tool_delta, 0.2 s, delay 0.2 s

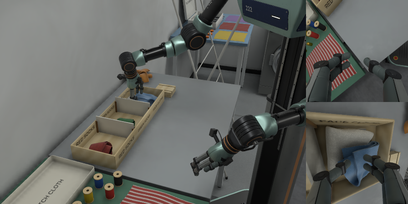R -87 720 1337, 14 92 37, 32 -40 86, 27, tips 0 -23 145, 12 22 147, -12 22 147. L 157 693 755, -46 85 26, 84 33 42, 30, tips 0 24 146, 12 -23 147, -12 -23 147. Base. Camera 800, -1 50 87, 100 1 0

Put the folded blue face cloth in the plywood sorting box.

R501501512498500500494t500503499i500498499m500498499 L500500500500500500501t500499500i500500500m500500500 B500500500
